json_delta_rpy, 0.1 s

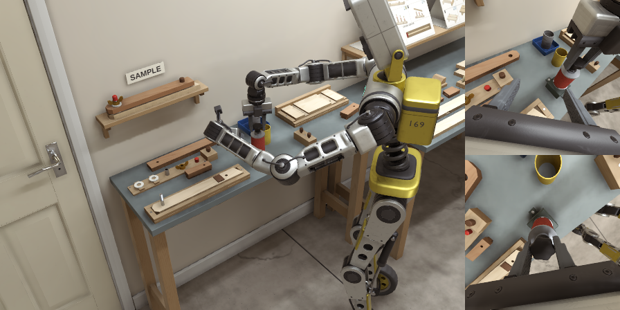R 509 -22 1003, 0 0 -100, -90 -43 0, 38. L 580 92 1028, 7 -80 -60, -100 -9 0, 80. Base. Camera -14 1486 2030, 32 -75 -59, -94 -35 -6

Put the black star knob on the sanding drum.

{"right": {"rotation": {"roll": 0.0, "pitch": 0.0, "yaw": -12.2}, "grip": 0.00}}
